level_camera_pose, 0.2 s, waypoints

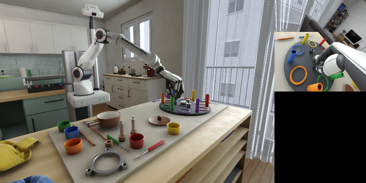R 250 232 922, 7 100 -2, 91 -7 -42, 3, tips 21 53 177, 34 77 178, 9 78 178, -14 61 79, -31 59 72. Base. Camera 315, -1 20 98, 100 3 0
R562558480507600498591493458003t500500500i500500500m500500500r500500500l500500500 B500500500

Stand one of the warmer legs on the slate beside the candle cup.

R563556480507600498591493458006t500498500i499502500m500502500l501500500
